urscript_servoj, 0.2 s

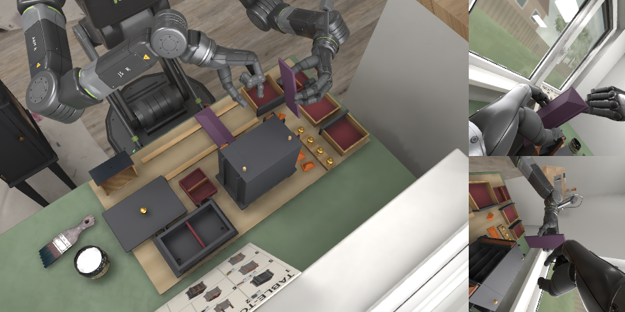R joints 91 22 -59 92 69 -68 -40, 588 8 1128, 71 0 -70, -1 100 -1, 14, tips 15 26 124, 15 67 126, 6 43 74, -10 40 66, -22 39 60. L joints 47 19 -5 83 91 -61 24, 604 116 1083, -7 -99 -14, -97 10 -23, 51, tips 15 -13 124, 23 -79 125, 6 -79 125, -10 -41 58, -21 -39 54. Torso joints 255. Base. Camera 967 -325 1887, -34 26 -90, 59 81 1
servoj([1.5911, 0.3904, -1.0229, 1.5990, 1.2044, -1.1803, -0.6986]) # right
rq_move(218) # right
set_thumb([0.015, 0.026, 0.124]) # right
set_index([0.015, 0.067, 0.126]) # right
set_middle([0.006, 0.043, 0.074]) # right
set_ring([-0.010, 0.040, 0.066]) # right
set_little([-0.022, 0.039, 0.060]) # right
servoj([0.8273, 0.3291, -0.0916, 1.4431, 1.5828, -1.0658, 0.4156]) # left
rq_move(119) # left
set_thumb([0.015, -0.013, 0.124]) # left
set_index([0.023, -0.079, 0.125]) # left
set_middle([0.006, -0.079, 0.125]) # left
set_ring([-0.010, -0.041, 0.058]) # left
set_little([-0.021, -0.039, 0.054]) # left
set_torso([0.255])
set_base([0.000, 0.000, 0.0000])

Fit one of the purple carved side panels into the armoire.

servoj([1.5913, 0.3907, -1.0227, 1.6003, 1.2046, -1.1806, -0.6979]) # right
set_thumb([0.014, 0.026, 0.125]) # right
set_little([-0.021, 0.039, 0.060]) # right
servoj([0.8442, 0.2584, -0.0907, 1.3712, 1.5418, -0.9617, 0.4757]) # left
rq_move(158) # left
set_thumb([0.016, -0.027, 0.122]) # left
set_index([0.023, -0.070, 0.124]) # left
set_middle([0.006, -0.072, 0.124]) # left
set_ring([-0.010, -0.040, 0.058]) # left
set_little([-0.020, -0.039, 0.054]) # left
set_base([0.000, 0.000, -0.0002])
